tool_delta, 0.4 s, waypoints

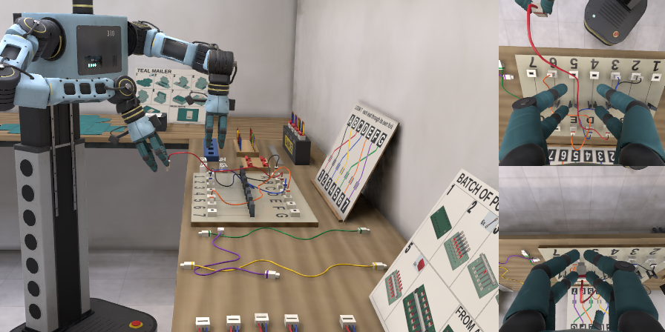R -233 375 1544, 46 89 3, -8 0 100, 4, tips 18 -10 132, 19 10 131, -19 13 132, -19 -13 132. L -89 326 1624, -6 100 -1, -10 0 99, 40, tips 19 28 131, 19 -28 131, -19 -28 131, -19 28 131. Base. Camera 509, 1 24 97, 100 -3 0

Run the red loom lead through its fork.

R500500500500500500501t500499500i500500500m500463475r500537475 L492494534500501499499i500500500m500500500r500500500 B500500500
